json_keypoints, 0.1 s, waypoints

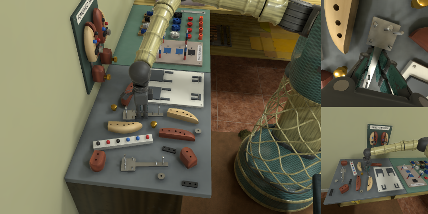R 736 -537 19, -1 1 -100, -72 -69 0, 18. Base. Camera 1351 99 953, -53 -46 -71, -66 75 2
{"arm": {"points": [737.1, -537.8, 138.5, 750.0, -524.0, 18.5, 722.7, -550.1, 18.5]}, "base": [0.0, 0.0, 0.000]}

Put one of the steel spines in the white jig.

{"arm": {"points": [736.9, -537.0, 163.4, 743.8, -529.7, 43.4, 729.2, -543.6, 43.4]}}
